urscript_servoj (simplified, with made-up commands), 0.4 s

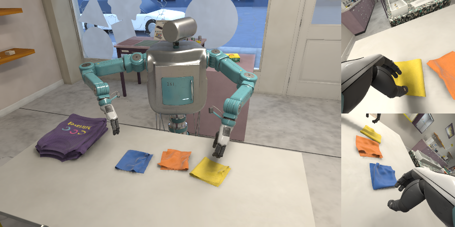R joints 64 83 -61 117 77 -50 12, 471 -351 937, 0 0 -100, 91 41 0, 40, tips 15 19 124, 22 74 125, 4 74 125. L joints 86 29 -81 65 79 -60 37, 640 146 902, -25 -28 -92, -97 9 24, 36, tips 15 -21 124, 21 -73 125, 4 -73 125. Torso joints 277. Base. Camera 1570 -64 1618, -88 1 -48, 3 100 -4
right: servoj([1.1142, 1.4414, -1.0662, 2.0385, 1.3390, -0.8793, 0.2070])
right: rq_move(149)
right: set_thumb([0.015, 0.019, 0.124])
right: set_index([0.022, 0.074, 0.125])
right: set_middle([0.004, 0.074, 0.125])
left: servoj([1.4950, 0.5104, -1.4054, 1.1376, 1.3842, -1.0420, 0.6513])
left: rq_move(159)
left: set_thumb([0.015, -0.021, 0.124])
left: set_index([0.021, -0.073, 0.125])
left: set_middle([0.004, -0.073, 0.125])
set_torso([0.277])
set_base([0.000, 0.000, 0.0000])

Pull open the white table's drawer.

right: servoj([1.1146, 1.4409, -1.0661, 2.0391, 1.3375, -0.8810, 0.2080])
right: set_thumb([0.016, 0.019, 0.124])
right: set_middle([0.004, 0.073, 0.125])
left: servoj([1.4673, 0.7656, -1.4360, 1.5717, 1.1843, -1.0086, 0.8609])
left: rq_move(146)
left: set_thumb([0.015, -0.019, 0.124])
left: set_index([0.021, -0.074, 0.125])
left: set_middle([0.004, -0.074, 0.125])
set_base([0.000, 0.000, -0.0003])
